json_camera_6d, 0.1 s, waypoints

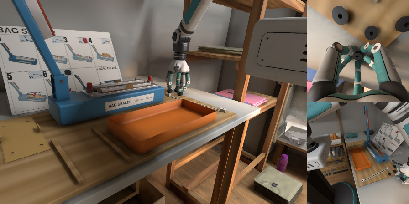R 116 -64 949, -6 94 33, -37 -32 87, 35, tips 0 -26 147, 24 -8 146, 15 20 146, -15 20 147, -24 -8 147. Base. Camera 264, 6 -94 -33
{"arm": {"position": [0.116, -0.064, 0.949], "rotation": [-0.926, 0.073, -0.372, -0.374, -0.324, 0.869], "gripper": 0.035, "thumb": [0.000, -0.026, 0.147], "index": [0.024, -0.008, 0.146], "middle": [0.015, 0.020, 0.146], "ring": [-0.015, 0.020, 0.147], "little": [-0.024, -0.008, 0.147]}, "base": [0.000, 0.000, 0.000]}

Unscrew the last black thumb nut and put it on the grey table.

{"arm": {"position": [0.117, -0.066, 0.949], "rotation": [-0.926, 0.073, -0.371, -0.374, -0.324, 0.869], "gripper": 0.035, "thumb": [0.000, -0.025, 0.146], "index": [0.024, -0.008, 0.146], "middle": [0.015, 0.021, 0.146], "ring": [-0.015, 0.020, 0.146], "little": [-0.024, -0.008, 0.147]}, "base": [0.000, 0.000, 0.000]}
